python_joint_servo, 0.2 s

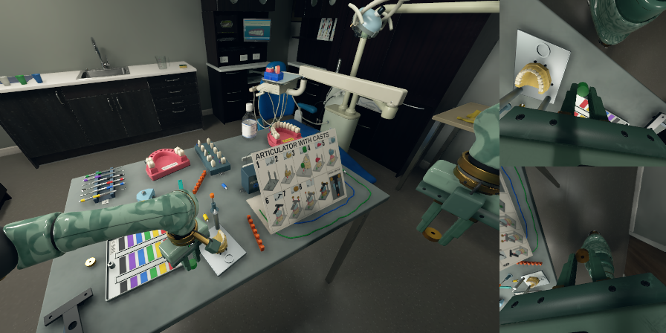R joints 106 71 -91 123 -121 120 -118, 364 -316 310, 0 0 -100, -77 -64 0, 23. L joints 63 42 -82 109 98 -105 -26, 396 179 86, -1 2 -100, -81 58 2, 21. Torso joints 432. Base. Head 3 37. Camera 124 5 623, 80 5 -60, 6 -100 0
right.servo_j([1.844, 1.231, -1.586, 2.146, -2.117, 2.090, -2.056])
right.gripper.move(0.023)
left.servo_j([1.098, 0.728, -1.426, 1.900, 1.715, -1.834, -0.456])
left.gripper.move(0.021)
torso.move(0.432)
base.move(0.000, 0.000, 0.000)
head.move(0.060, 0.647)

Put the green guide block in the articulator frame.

right.servo_j([1.844, 1.231, -1.585, 2.146, -2.116, 2.089, -2.056])
right.gripper.move(0.015)
left.servo_j([1.127, 0.563, -1.434, 1.741, 1.713, -1.839, -0.407])
left.gripper.move(0.015)
